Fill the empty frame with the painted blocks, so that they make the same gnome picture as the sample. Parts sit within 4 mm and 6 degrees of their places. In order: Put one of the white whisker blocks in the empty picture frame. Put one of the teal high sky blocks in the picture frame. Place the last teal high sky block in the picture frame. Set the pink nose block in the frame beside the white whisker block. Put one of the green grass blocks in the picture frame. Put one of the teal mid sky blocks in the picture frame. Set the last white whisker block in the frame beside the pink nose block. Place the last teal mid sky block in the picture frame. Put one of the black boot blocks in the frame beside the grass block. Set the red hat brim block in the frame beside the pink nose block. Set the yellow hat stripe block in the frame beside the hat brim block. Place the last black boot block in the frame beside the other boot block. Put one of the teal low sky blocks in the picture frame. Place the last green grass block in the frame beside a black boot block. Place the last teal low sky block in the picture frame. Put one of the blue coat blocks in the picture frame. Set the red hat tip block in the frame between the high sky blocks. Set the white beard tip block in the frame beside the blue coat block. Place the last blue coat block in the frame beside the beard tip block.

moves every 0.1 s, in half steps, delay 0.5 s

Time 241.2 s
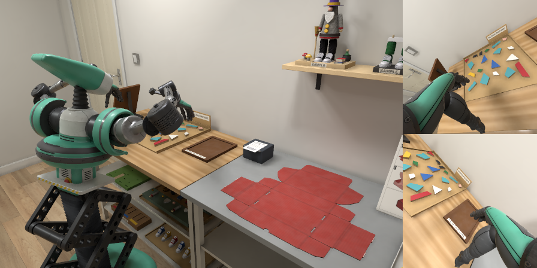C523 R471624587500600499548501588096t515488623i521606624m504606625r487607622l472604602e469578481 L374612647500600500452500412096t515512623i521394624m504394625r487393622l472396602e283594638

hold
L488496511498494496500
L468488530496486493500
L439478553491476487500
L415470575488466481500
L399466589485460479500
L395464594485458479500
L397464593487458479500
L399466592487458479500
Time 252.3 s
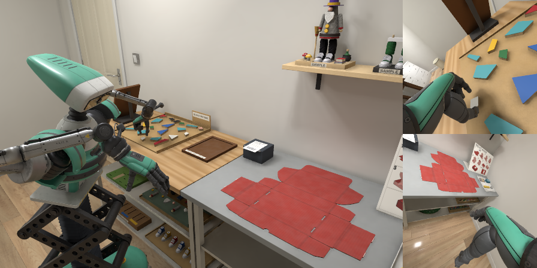C523 R455623444499600500600501495096t515488623i521606624m504606625r487607622l472604602e358578400 L408665659500600500581500442023t515480624i515427625m506456575r490460566l479461560e349589640

L500512500
L500506500
L500502500
hold
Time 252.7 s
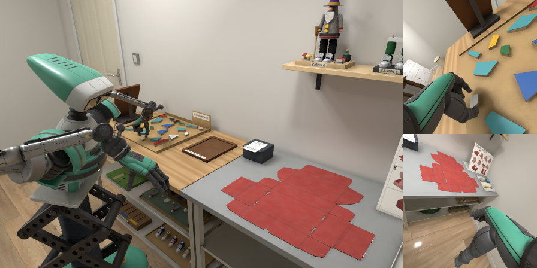C523 R455623444499600500600501495096t515488623i521606624m504606625r487607622l472604602e358578400 L407668658500600499582500443023t515480624i515427625m506456575r490460566l479461560e350590641

hold
L500500500
L500502500
hold
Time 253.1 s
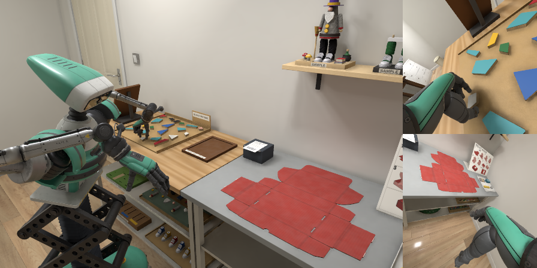C523 R455623444499600500600501495096t515488623i521606624m504606625r487607622l472604602e358578400 L407670658500600499582500443023t515480624i515427625m506456575r490460566l479461560e351590641

L500504500
hold
L500504500
hold
L500504500
hold
L500504500
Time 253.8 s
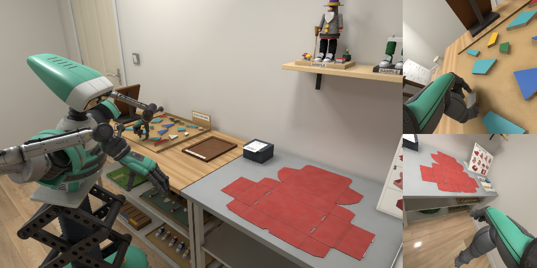C523 R455623444499600500600501495096t515488623i521606624m504606625r487607622l472604602e358578400 L407671658500600499582500443023t515480624i515427625m506456575r490460566l479461560e351590641

hold
L500504500
hold
L500504500
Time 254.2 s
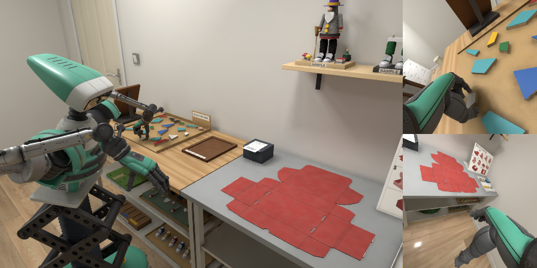C523 R455623444499600500600501495096t515488623i521606624m504606625r487607622l472604602e358578400 L407672658500600499582500443023t515480624i515427625m506456575r490460566l479461560e352590641

hold
L500500500
hold
Lt500501500
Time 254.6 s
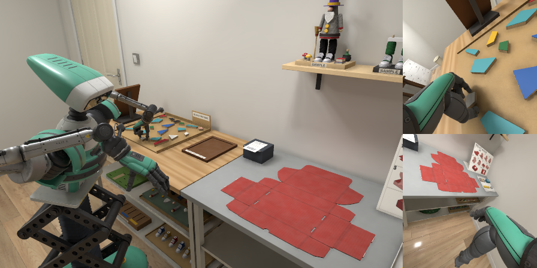C523 R455623444499600500600501495096t515488623i521606624m504606625r487607622l472604602e358578400 L407672658500600499582500443023t515480624i515427625m506456575r490460566l479461560e352590642

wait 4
L497496499
L496494500502502499500
hold
L498498501
hold
hold
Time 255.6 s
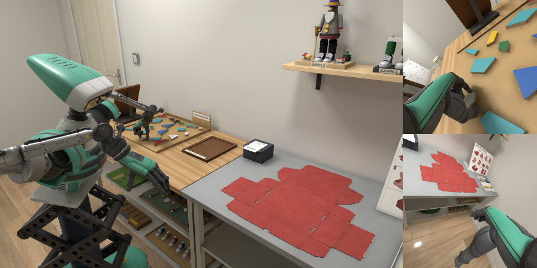C523 R455623444499600500600501495096t515488623i521606624m504606625r487607622l472604602e358578400 L407673658500600499582500443024t515480624i515427625m506456575r490460566l479461560e352590642

Lt500495500i500505500
Lt500489500i500511500
Lt500488500i501512500
Lt500498499i500503499r500500499
Lt501495498i501506498m500500498r500500498l500500498
Lt501490497i501510497m500500497r500500497l501500497
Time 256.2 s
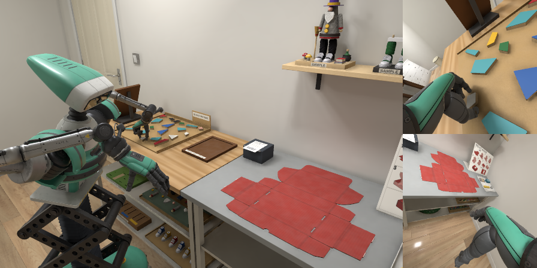C523 R455623444499600500600501495096t515488623i521606624m504606625r487607622l472604602e358578400 L407672658500600500582500443024t515480624i515427625m506456575r490460566l479461560e351590641

L500490500r500500497
L500472500t501490498m500500497r500500497l501499497
L512464496500510500500t501489498m500500497r500500497
L530472489500528500500m500500497r500500497l500500498
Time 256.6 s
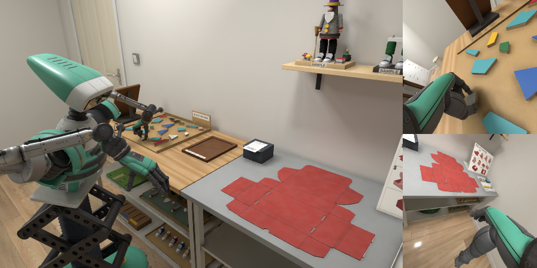C523 R455623444499600500600501495096t515488623i521606624m504606625r487607622l472604602e358578400 L407672658500600500582500443013t515473624i515434625m506456575r490460566l479461560e351590641

L551482481500546500500i502510497m500500497r500500497l500500498
L565486478500560500500
L572486475500566500500m500500497r500499497l500499498
L576488473500570500500
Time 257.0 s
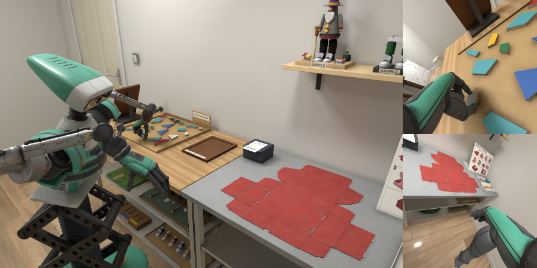C523 R455623444499600500600501495096t515488623i521606624m504606625r487607622l472604602e358578400 L407669658500600500582500442011t515472624i515435625m506456571r490460562l479460556e350589640

L577490475500570500500m500500497l500499498e518510509
L577492475500570500500e515512508
L575492475500568500500m500499498r499499499l500499499e515510508
L576492473499568498500
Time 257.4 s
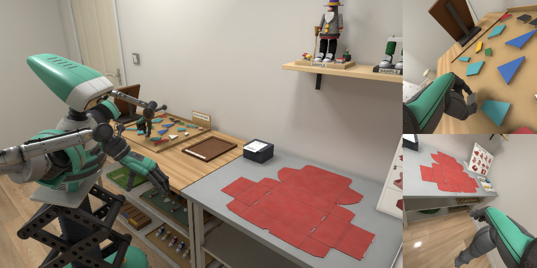C523 R455624444499600500600501495096t515488623i521606624m504606625r487607622l472604602e358578400 L415665655500600500563500422011t515471624i516435625m506456568r490460559l479460554e352589641

L576492473499568498500
L576496473498570501500m500500499r500498499
L577496475498570501500
L579498474499568498500
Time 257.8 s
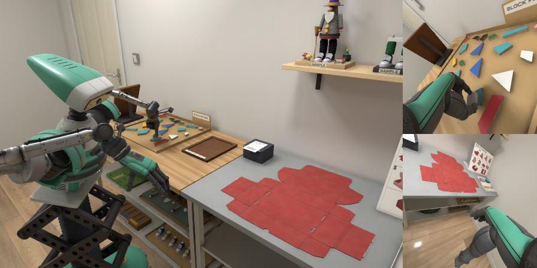C523 R455624444499600500600501495096t515488623i521606624m504606625r487607622l472604602e358578400 L433663649500600501513501401011t515471624i516435625m506456564r490459557l478459552e357591644

L577498475499568498500
L579498474499568498500
L579500474497568499500
L579502474497568499500
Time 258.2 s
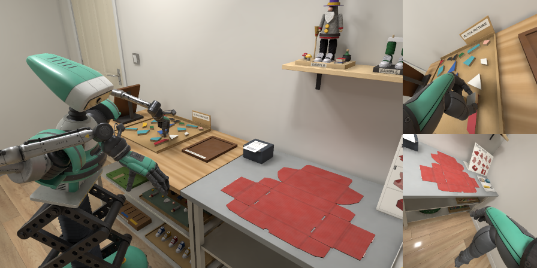C523 R455624444499600500600501495096t515488623i521606624m504606625r487607622l472604602e358578400 L446662645499600500471500404011t515471624i516435625m506455563r490458556l478458551e360592645

L579502475497570499500
L581504474499570498500
L580504473499568498500
L582508472497568499500
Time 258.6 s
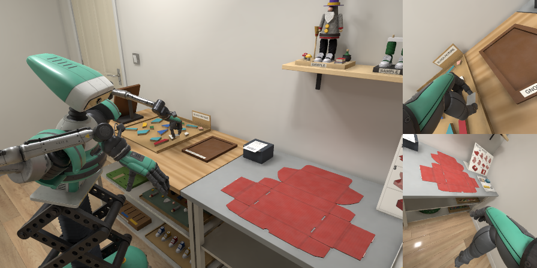C523 R455623444499600500600501495096t515488623i521606624m504606625r487607622l472604602e358578400 L464661638499600501426500433011t515471624i516435625m506455563r490457556l478458551e367595647

L580510473497566499500
L579512474500564500500
L567510477500554500500
L549510482499540498500
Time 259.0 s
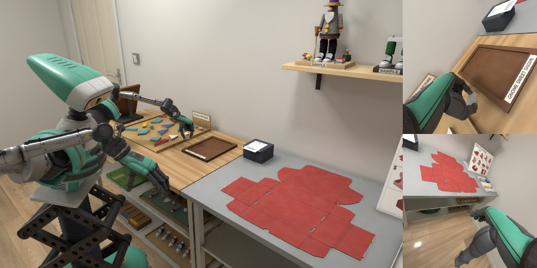C523 R455623444499600500600501495096t515488623i521606624m504606625r487607622l472604602e358578400 L478661634499600500405499470011t515471624i516435625m506455563r490457556l478458551e374598648

L527508491499522498500
L510502497
hold
hold
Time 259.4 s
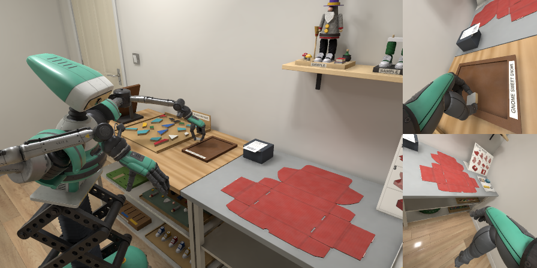C523 R455623444499600500600501495096t515488623i521606624m504606625r487607622l472604602e358578400 L496663627499600500402499520011t515471624i516435625m506455563r490457556l478458551e392610648

hold
hold
L498504501499500498500
L496508502
